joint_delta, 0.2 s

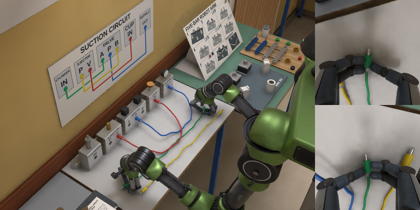R joints 4 0 118 8 -78 158, 515 -254 -2, 4 -12 -99, -96 -28 -1, 7, tips 0 -12 126, 12 13 130, -12 11 127. L joints 8 6 111 13 -79 151, 551 280 -2, 5 12 -99, 94 -35 0, 8, tips 0 13 126, 12 -13 130, -12 -11 128. Torso joints 522. Base. Camera -97 996 1384, 41 -59 -70, -82 -57 0

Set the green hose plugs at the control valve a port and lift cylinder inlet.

R499498496498504500493t500501500i500495498m500499501 L499498496498504498492t500498500i500504498m500501501 B500500500
